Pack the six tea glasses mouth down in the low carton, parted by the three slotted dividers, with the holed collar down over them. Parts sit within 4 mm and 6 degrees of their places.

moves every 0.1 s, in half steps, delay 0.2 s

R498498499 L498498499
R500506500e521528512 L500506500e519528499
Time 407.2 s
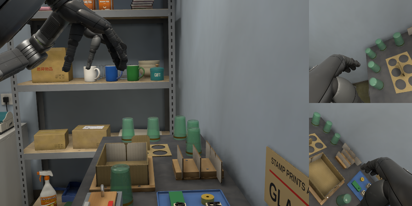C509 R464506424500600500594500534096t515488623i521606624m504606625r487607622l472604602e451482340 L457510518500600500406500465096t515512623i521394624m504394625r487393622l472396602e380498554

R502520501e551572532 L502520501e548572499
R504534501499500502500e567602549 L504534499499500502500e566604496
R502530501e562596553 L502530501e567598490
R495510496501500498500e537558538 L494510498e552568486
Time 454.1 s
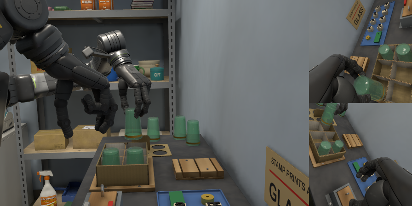C509 R465532389500600500580500560047t515516624i524578626m506578626r490540566l479539560e408523318 L482541467500600500428500569035t515480625i524430626m506430625r490457556l478458551e437521555

L505512444
L503508474
L500502494
Le498494502
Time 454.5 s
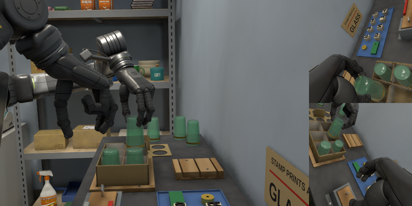C509 R465532388500600500580500560047t515516624i524578626m506578626r490540566l479539560e408523318 L484543451500600500428500569035t515480625i524430626m506430625r490457556l478458551e446520541

hold
hold
hold
hold
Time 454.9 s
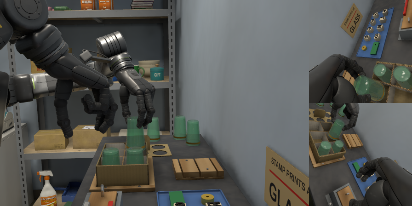C509 R465532388500600500580500560047t515516624i524578626m506578626r490540566l479539560e408523318 L485543451500600500428500569035t515480625i524430626m506430625r490457556l478458551e446520540

L498498504
L498498506
hold
hold
hold
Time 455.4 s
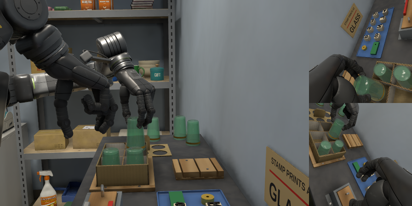C509 R465532388500600500580500560047t515516624i524578626m506578626r490540566l479539560e408523318 L485544452500600500428500569035t515480625i524430626m506430625r490457556l478458551e446520540

L498508502500498502500
L498522502
L496540502
L496552502
L498556502
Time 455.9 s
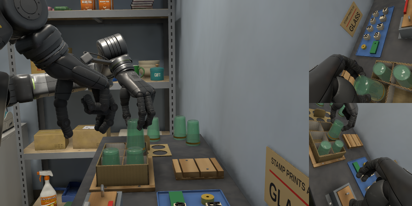C509 R465532388500600500580500560047t515516624i524578626m506578626r490540566l479539560e408523318 L485546452499600500427499569035t515480625i524430626m506430625r490457556l478458551e446521541

L498550502498500500500
L498536502
L498522502
L498510502
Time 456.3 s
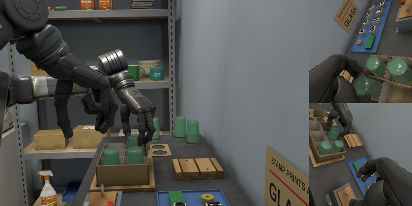C509 R465532388500600500580500560047t515516624i524578626m506578626r490540566l479539560e408523318 L485557452499600500427499569035t515480625i524430626m506430625r490457556l478458551e445528542

hold
hold
hold
R498498502 Lt501491499i499505499m500504499
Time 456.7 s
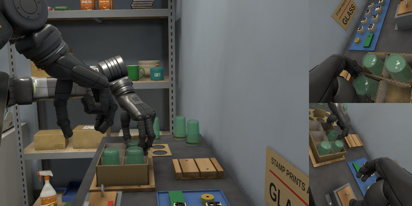C509 R465532388500600500580500560047t515516624i524578626m506578626r490540566l479539560e408523318 L485560452499600499427500569035t515480625i524430626m506430625r490457556l478458551e445530543

L498498502t500499500i500500501m500501500
L498496502t500501500i500499500m500499500
Lt500501500i500498500m500498500
L498496500t500502500m500498500
L498490500t500502500i500497500m500497500
L498466502t500507500i500491500m500492500r500502503l500501503
L498442506t500511499i500487499m500488499r500503504e502466494
L501432524t500507499r500502506l501502506e494462508
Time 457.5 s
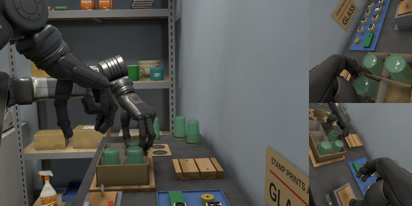C509 R465532388500600500580500560047t515516624i524578626m506578626r490540566l479539560e408523318 L485559452499600499427500569041t515483625i524427626m506427626r490457556l478458551e445529542

L505438548m500494500l500501503e483470527
L509460582l500500503
L512478605r500500502l500500502
L515494617r500500502
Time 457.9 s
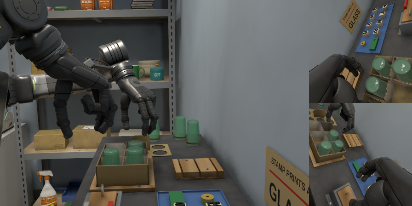C509 R465532388500600501580500560047t515516624i524578626m506578626r490540566l479539560e408523318 L485548456499600500427500569062t515492624i524415625m506415625r490460562l478460556e444523545

L515498617r500500502
L515500615502500500500r500500502l501500501
L515502615r500500502e445508555
L515506617e445506551
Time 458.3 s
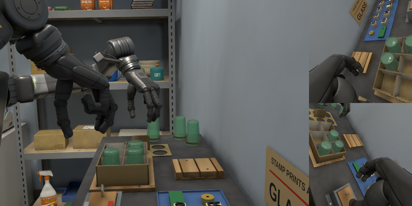C509 R465532389500600500580500560047t515516624i524578626m506578626r490540566l479539560e408523318 L488545479499600499427500569062t515492624i524414625m506414625r490460564l478460558e434525559

L515506617500500498500l500501501e446508545
L515508617e452512537
L515508615e458508530
L514512613e463506524
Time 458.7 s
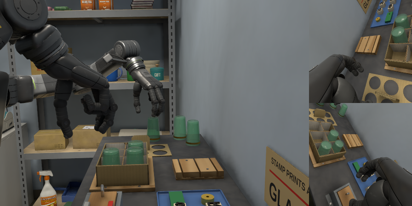C509 R465532389500600500580500560047t515516624i524578626m506578626r490540566l479539560e408523318 L492547503500600500427500569062t515492624i524414625m506414625r490460566l479460559e422527570

L514516611502500500500
L511516586
L505520558
L502512528
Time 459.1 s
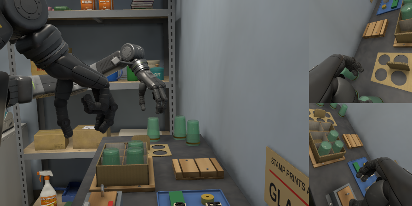C509 R465532389500600500580500560047t515516624i524578626m506578626r490540566l479539560e408523318 L495549527500600500427500569062t515492624i524414625m506414625r490460566l478461560e414529575

L500502508
hold
L498498498
hold
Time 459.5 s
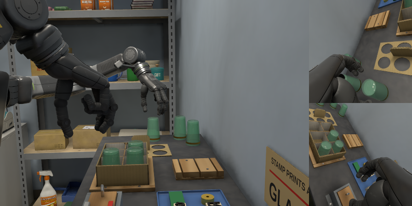C509 R465532389500600500580500560047t515516624i524578626m506578626r490540566l479539560e408523318 L496552535500600500427500569062t515492624i524414625m506414625r490460566l478461560e412530577

L498498500
L498498498
hold
hold
hold
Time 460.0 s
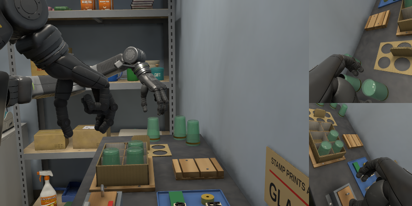C509 R465532389500600500580500560047t515516624i524578626m506578626r490540566l479539560e408523318 L496552534500600500427500569062t515492624i524414625m506414625r490460566l478461560e412530577

L500524498t500494501i500506500m500505500
L500548500
L498550500500502500500m500505500
L498528500t500496500i500505500m501505500
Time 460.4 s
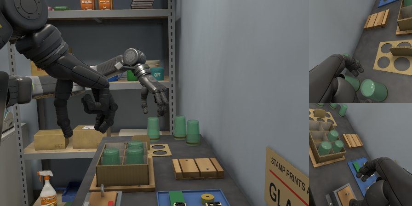C509 R465532389500600500580500560047t515516624i524578626m506578626r490540566l479539560e408523318 L496556534500600500427500569057t515489624i524417625m506417625r490460566l478461560e412530577

L498512500t500497500i500505500m501505500
Lt500497500i500505500m500505500
Lt500496500i500505500m500505500
Lt500496500i500505500m500505500
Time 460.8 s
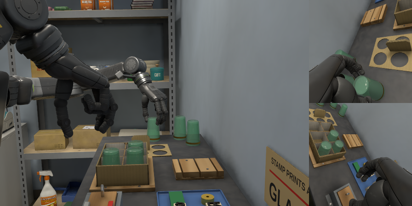C509 R465532389500600500580500560047t515516624i524578626m506578626r490540566l479539560e408523318 L496562534500600500428500569046t515484625i524424625m507423625r490460566l478461560e410533577

Lt500495500i500505500m500505500
Lt500499500i500505500m500505500
Lt500497499i499501500m500502499
Lt501489498i499503499m500504498r500500498l501500498
Lt501482496i499506498m500506497r500500497
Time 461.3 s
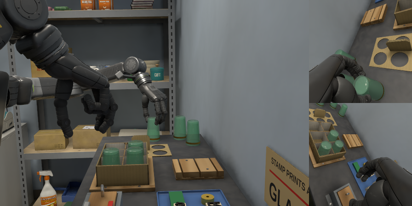C509 R465532389500600500580500560047t515516624i524578626m506578626r490540566l479539560e408523318 L496562534500600500428500569038t515481625i524429626m506429626r490460566l478461560e410533577

L498492498t501481496i499508498m500507498l501500497
L496474498i499509498m499509498r500500497
L494450492r500500497l501500497
L482432473r500500497
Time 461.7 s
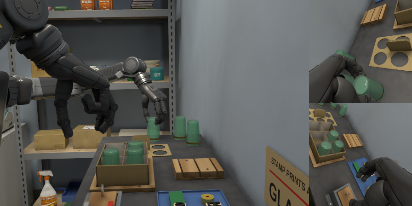C509 R465532389500600500580500560047t515516624i524578626m506578626r490540566l479539560e408523318 L496561534500600500428500569035t515479624i524429625m507429625r490460564l479461557e410533577

L469426448r500500497l500500498e506472498
L458436426r500500497l500500498
L453452415
L453468407r500499498l500499498
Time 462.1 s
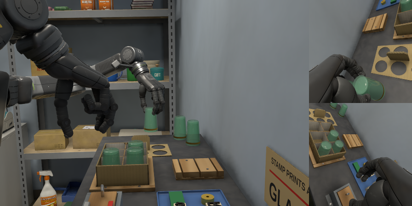C509 R465532389500600500580500560047t515516624i524578626m506578626r490540566l479539560e408523318 L493550529500600500428500569035t515479624i524429625m506429625r490460560l479461554e412529577

L454476402
L456480400
L460482400r499499499l500499499
L462484396e546482467
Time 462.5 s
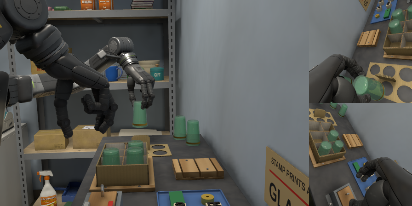C509 R465532389500600500580500560047t515516624i524578626m506578626r490540566l479539560e408523318 L484542510500600501428500569035t515479624i524429625m506429625r490459558l479460552e415526575

L464488398e548480463
L466490396r500499499l500499499e553476453
L468490396
L472494395
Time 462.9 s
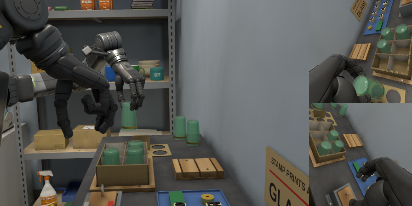C509 R465532389500600500580500560047t515516624i524578626m506578626r490540566l479539560e408524318 L476540489500600501428500569035t515479624i524429625m506429625r490459557l478459551e424523568

L476498395
L480502395
L484508401
L490518426
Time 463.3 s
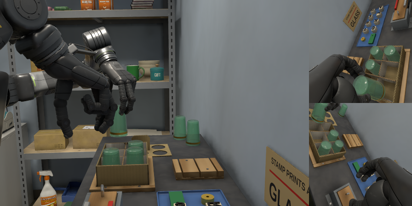C509 R465532389500600500580500560047t515516624i524578626m506578626r490540566l479539560e408523318 L471539467500600501428500569035t515479624i524429625m506429625r490458556l478458551e436519556

L496526456e518502469
L499518484
hold
L498498502
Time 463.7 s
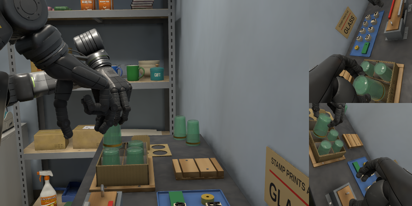C509 R465532388500600500580500560047t515516624i524578626m506578626r490540566l479539560e408523318 L469543451500600501428499569035t515479624i524429625m506429625r490458556l478458551e444518543

hold
L498500502
L496508504500498498500
L496520506500498496500
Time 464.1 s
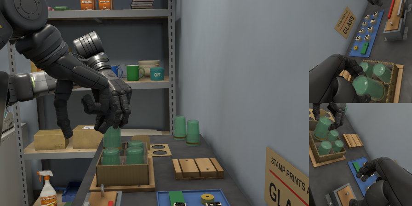C509 R465532388500600500580500560047t515516624i524578626m506578626r490540566l479539560e408523318 L469544451500600500428500569035t515479624i524429625m506429625r490458556l478458551e444518543

L496536504
L498550504
L498556502
L498554502
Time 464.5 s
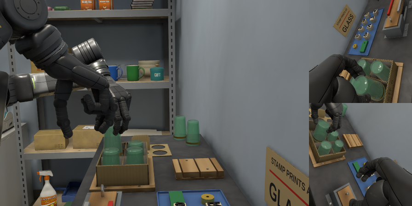C509 R465532388500600500580500560047t515516624i524578626m506578626r490540566l479539560e408523318 L469549451502600500427501569035t515479624i524429625m506429625r490458556l478458551e444520544

L498540502
L498524502
hold
L498500502
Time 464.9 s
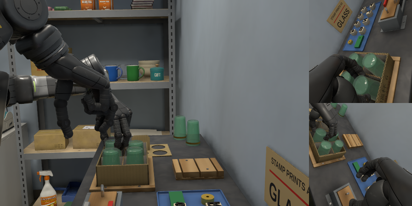C509 R465532388500600500580500560047t515516624i524578626m506578626r490540566l479539560e408523318 L469560451502600500427501569035t515479624i524429625m506429625r490458556l478458551e444527545

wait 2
Lt500491498i499504499m500504498
L498498502t501500500i500501500m500501500
Lt500501500i500499500m500499500
L498496502t500501500i500498500m500498500
L498494500t500501500i500497500m500497500
L498490500t500502500i500497500m500497500
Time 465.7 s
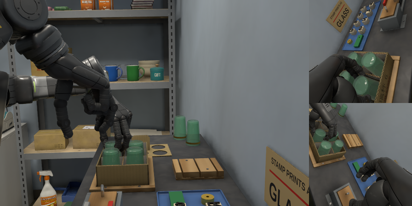C509 R465532388500600500580500560047t515516624i524578626m506578626r490540566l479539560e408523318 L469560451502600500427501569038t515482624i524428625m506428625r490458556l478458551e443527546

L498468500t500508500i500492500m500491500r500500503l500501503
L500444504500498500500t500510500i500489500m500489500r500501504
L511428515500488500500r500502508l501502506e498456500
L526426533500474500500t500504500l501501503e492452506
